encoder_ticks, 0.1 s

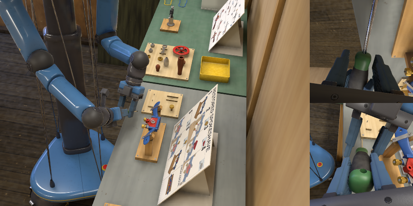R joints -31 35 49 53 -102 45, 416 186 136, -63 54 -56, 36 84 41, 34. L joints 17 -18 126 25 -90 -54, 388 209 114, 37 -33 -87, 66 75 0, 42. Torso joints 791. Base. Camera 1532 4 1157, -73 21 -65, 24 97 4
1701,2451,2602,2656,889,2561,34,2240,1838,3478,2336,1020,1430,42,791,0,0,2048

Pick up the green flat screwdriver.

1701,2451,2603,2657,889,2561,0,2249,1839,3489,2340,1004,1424,42,791,0,0,2048
